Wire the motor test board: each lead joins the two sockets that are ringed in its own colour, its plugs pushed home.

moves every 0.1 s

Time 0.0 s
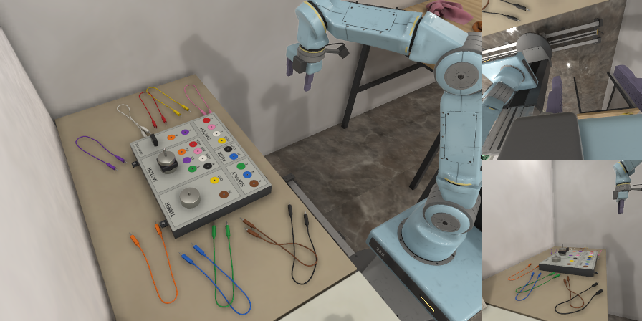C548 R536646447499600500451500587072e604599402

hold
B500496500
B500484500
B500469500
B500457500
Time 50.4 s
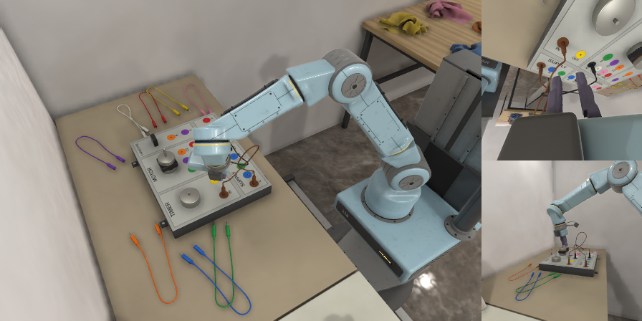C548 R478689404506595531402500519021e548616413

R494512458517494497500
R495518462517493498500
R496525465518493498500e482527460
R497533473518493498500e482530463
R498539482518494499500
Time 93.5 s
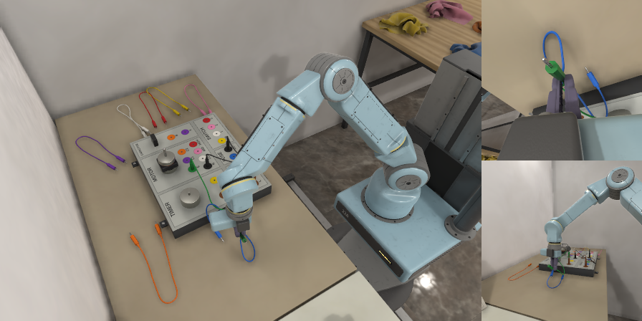C548 R490714374502600495403501476004e544619419

R499515495517500505500
R499515496517500504500
R499515497518500504500
R499515497517499504500e494511469
R500516497514499503500e493512475
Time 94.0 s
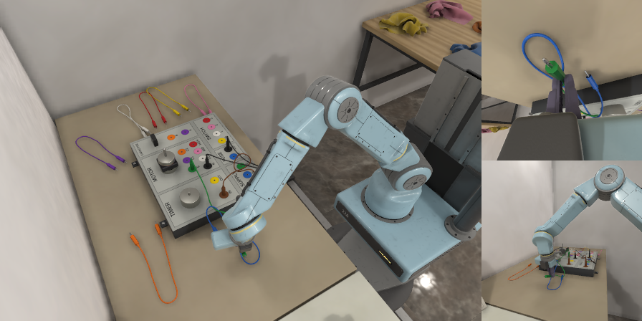C548 R490722372493596527403500476004e541623401

R500516498510500502500
R500512498505500501500
R500508499
R500506500500500500500
R500504500500500500520
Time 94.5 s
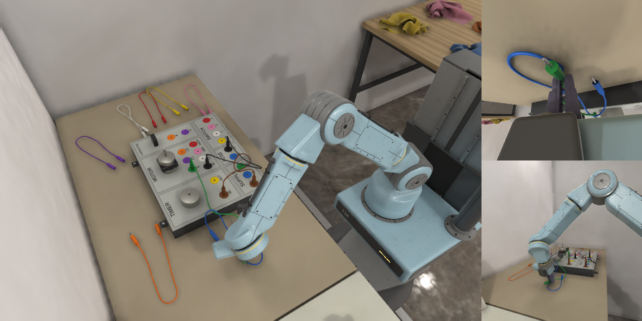C548 R490727371491593536403500476004e539627395

hold
hold
hold
R500498500
R502490499
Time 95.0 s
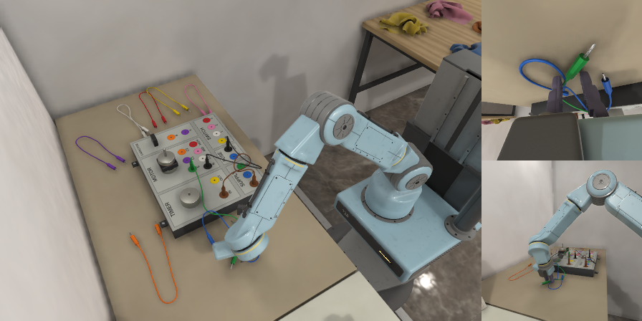C548 R490728371491593536403500476026e539627395

R503482498
R504477492
R504476487
R503484489
R502492495
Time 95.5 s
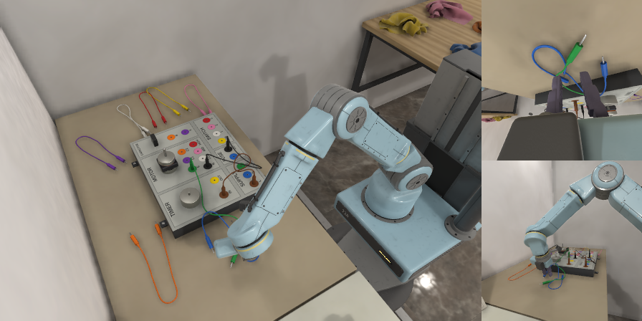C548 R492717367491593536403500476026e544622394

R500498498
R500499499
hold
hold
R500500500501504500496
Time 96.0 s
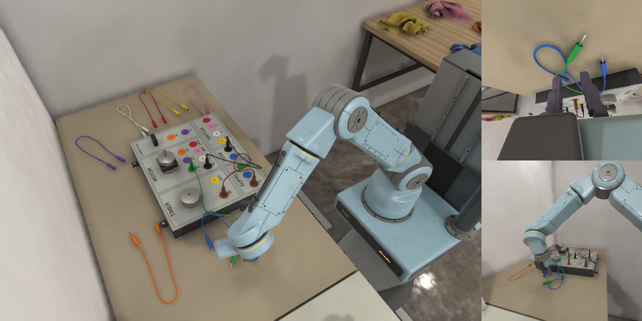C548 R492716367491593536403500476026e544622394

R499501500502509501500
R499501500502514501500
R499500500502517500500
R499500500503518500500
R499501500503519500500
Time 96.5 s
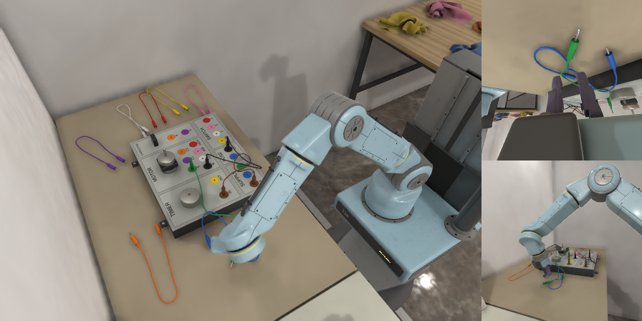C548 R491717367501591541400500502022e542625391

R499501500503519500500
R499501500503519499500
R499501500503519499500
R498500500502519500500
R499501500502519499500
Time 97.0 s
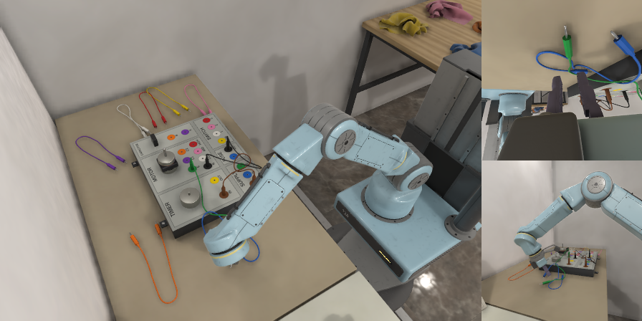C548 R491717367517589542407500538022e538631387

R499501500502519499500
R499501500502519498500e490512501
R498500500503518498500
R498501501503519498500
R499501500502519498500
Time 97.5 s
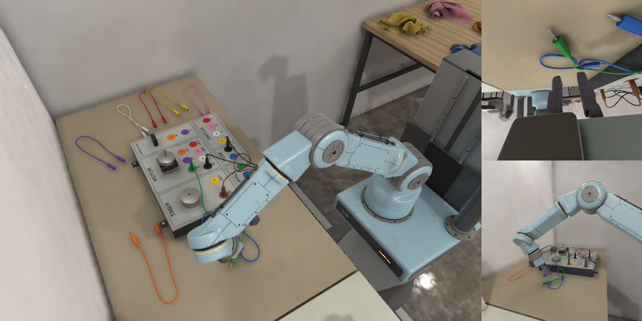C548 R490717366534587537426500568022e534637387

R498501501501519498500
R498501501501519498500
R498500501502519498500
R498500500502519498500
R498501500501519497500
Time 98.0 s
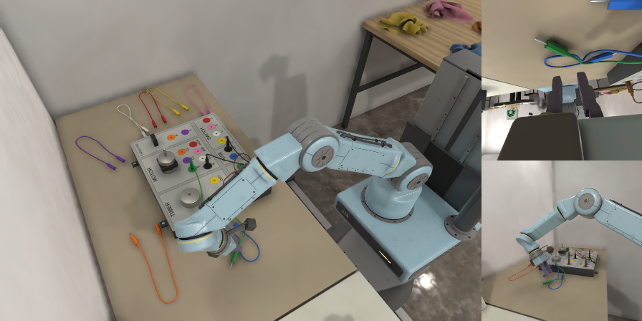C548 R489717366548584524455500589022e530641389

R498501501501519497500
R498501501501519498500
R499501500500519498500
R498501501500519497500
R498501501500519497500
